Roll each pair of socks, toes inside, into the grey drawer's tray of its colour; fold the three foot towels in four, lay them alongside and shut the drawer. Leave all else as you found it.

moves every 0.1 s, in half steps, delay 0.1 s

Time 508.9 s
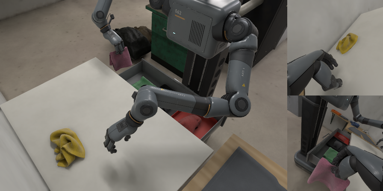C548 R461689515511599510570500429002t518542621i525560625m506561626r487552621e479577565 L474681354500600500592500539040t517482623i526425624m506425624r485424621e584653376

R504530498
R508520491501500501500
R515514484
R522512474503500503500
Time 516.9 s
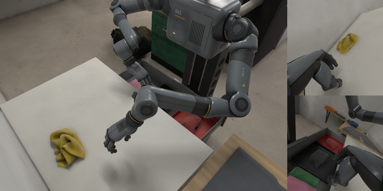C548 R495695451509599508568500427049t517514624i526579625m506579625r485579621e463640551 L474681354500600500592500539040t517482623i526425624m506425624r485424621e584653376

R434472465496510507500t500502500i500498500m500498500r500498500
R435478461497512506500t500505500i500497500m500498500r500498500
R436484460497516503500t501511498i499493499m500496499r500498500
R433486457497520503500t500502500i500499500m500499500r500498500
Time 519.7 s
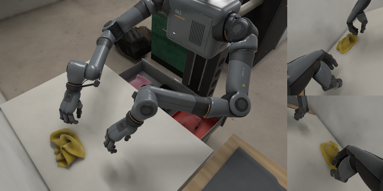C548 R423686387500600500459500409014t517533623i525563624m506563624r486563621e458644495 L474681354500600500592500539040t517482623i526425624m506425624r485424621e584653376

R502508480500504500500
R506514462500506500500m500499500r500499500
R508520445503506500500
R509524435503508500500
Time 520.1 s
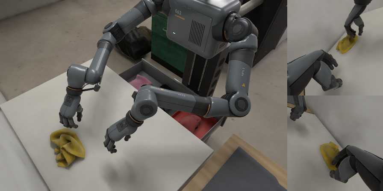C548 R424688381500600500457500410016t516530623i525563625m506563624r486563621e460644491 L474681354500600500592500539040t517482623i526425624m506425624r485424621e584653376

R509528432500508500500
R508528436500508500500
R505526450501506501500t501504499i500497499m500499500r500494500
R505522466500506503500t500501500i500499500m500500501r500500499
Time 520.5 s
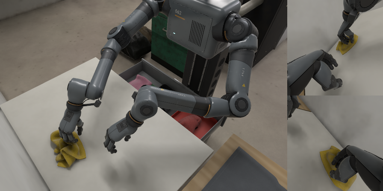C548 R426694367502600502452502412016t516530623i525563625m506562624r486562621e468641474 L474681354500600500592500539040t517482623i526425624m506425624r485424621e584653376

R502520483t501504499i500497499m500499499r500496500
R501516496t501508498i500495499m500498499r500497500
R499516501t500499501i500501500m500501500r500502500
R499518501
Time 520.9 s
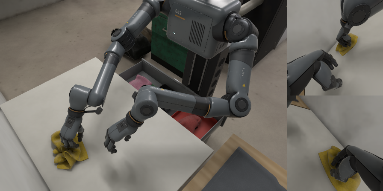C548 R426698364501600502450502413007t517536622i525559624m506560624r486558621e474639466 L474681354500600500592500539040t517482623i526425624m506425624r485424621e584653376

R500514500
R500512500
R500510500
R500508500r500501501
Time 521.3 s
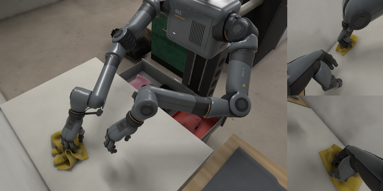C548 R426701364500600502450502413014t517532624i525562624m506562624r486562620e475640465 L474681354500600500592500539040t517482623i526425624m506425624r485424621e584653376

hold
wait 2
Ri500501501
R504504504m500501501
R512504511
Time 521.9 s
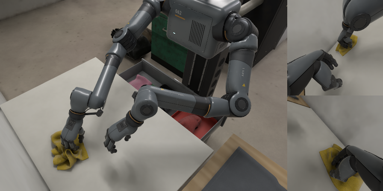C548 R426701364500600501450501413014t517532624i525562624m506562624r486563621e476640465 L474681354500600500592500539040t517482623i526425624m506425624r485424621e584653376

R519506521
R525506529500502497500e469526553
R532504536
R540506543501504499500
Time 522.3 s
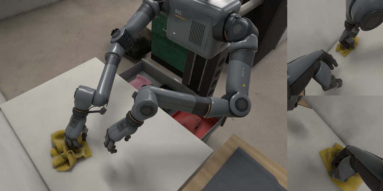C548 R429701367500600501449501414015t517532624i525563625m506563625r486563621e471644473 L474681354500600500592500539040t517482623i526425624m506425624r485424621e584653376

R545506545m500499499
R548506548501504499500
R548506551503504497500
R550504552503504497500i500499500
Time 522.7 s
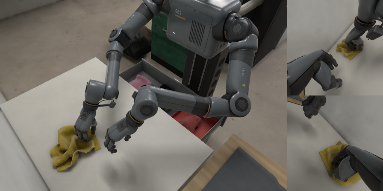C548 R438701376500600500447500415014t517532624i525563625m506562625r486563621e467651486 L474681354500600500592500539040t517482623i526425624m506425624r485424621e584653376

R550504552501504499500
R550506552501504499500i500499499
R548504551e499518548
R545504548503504500500e497512544
